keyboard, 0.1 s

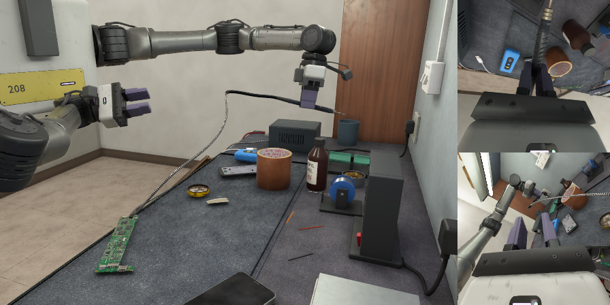R -207 134 837, 99 -13 8, 16 77 -62, 29. L 219 167 963, -14 98 -12, -5 -13 -99, 12. Base. Camera 1117, 0 30 95, 100 1 0

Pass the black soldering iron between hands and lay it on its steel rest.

L> d14 f8 k1 e2 l3 x5
